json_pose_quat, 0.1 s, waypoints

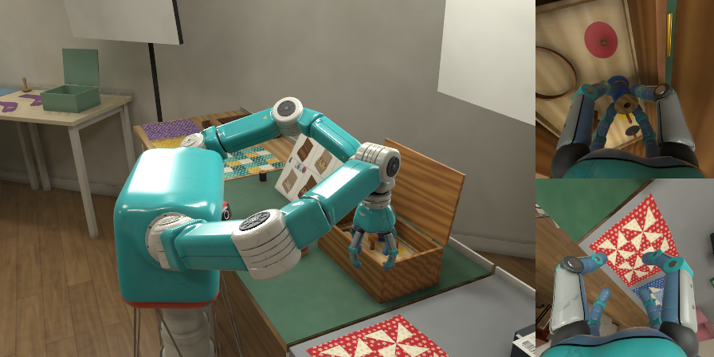R 469 -330 244, 0 0 -100, 52 -85 1, 65, tips 0 -40 123, 39 0 123, 0 39 123, -40 0 123. L 598 54 99, 29 4 -96, 58 79 21, 27, tips 0 20 122, 21 0 122, 0 -20 122, -19 0 122. Base. Camera 225 -1219 825, 3 92 -40, 100 -5 -3
{"right": {"position": [0.469, -0.330, 0.244], "rotation": [0.002, 0.962, 0.272, 0.002], "gripper": 0.065, "thumb": [0.000, -0.040, 0.123], "index": [0.039, 0.000, 0.123], "middle": [0.000, 0.039, 0.123], "ring": [-0.040, 0.000, 0.123]}, "left": {"position": [0.598, 0.054, 0.099], "rotation": [0.134, 0.319, 0.936, 0.066], "gripper": 0.027, "thumb": [0.000, 0.020, 0.122], "index": [0.021, 0.000, 0.122], "middle": [0.000, -0.020, 0.122], "ring": [-0.019, 0.000, 0.122]}, "base": [0.000, 0.000, 0.000]}

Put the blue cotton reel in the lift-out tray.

{"right": {"rotation": [0.002, 0.962, 0.271, 0.004], "gripper": 0.064, "thumb": [0.000, -0.039, 0.124], "index": [0.040, 0.000, 0.123], "ring": [-0.039, 0.000, 0.123]}, "left": {"position": [0.598, 0.054, 0.096], "gripper": 0.013, "thumb": [0.000, 0.009, 0.117], "index": [0.002, 0.000, 0.114], "middle": [0.001, -0.001, 0.113], "ring": [-0.003, 0.000, 0.115]}}
